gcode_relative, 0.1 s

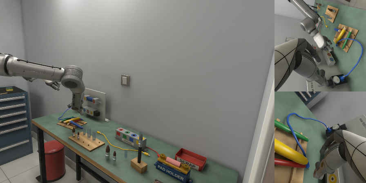R 667 -125 63, 36 -1 -93, 24 97 9, 16, tips 16 27 122, 18 72 124, 7 47 80, -11 44 71. L 582 79 244, 64 3 -77, -4 100 0, 13, tips 16 -29 122, 18 -71 123, 7 -47 80, -10 -44 71. Base. Camera -74 -1258 567, 78 58 -22, 61 -79 6

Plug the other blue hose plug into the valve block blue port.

T1 G91 G1 X-0.2 Y-2.4 Z-2.6 A0.0 B0.0 C0.0 S10.5
T1 M100 (thumb) 0.1 -4.6 2.0
T1 M100 (index) -1.7 10.0 3.8
T1 M100 (middle) 0.0 1.0 3.0
T1 M100 (ring) 0.0 0.0 3.0
T2 G91 G1 X0.0 Y0.0 Z0.0 A0.0 B0.0 C0.0 S13.4
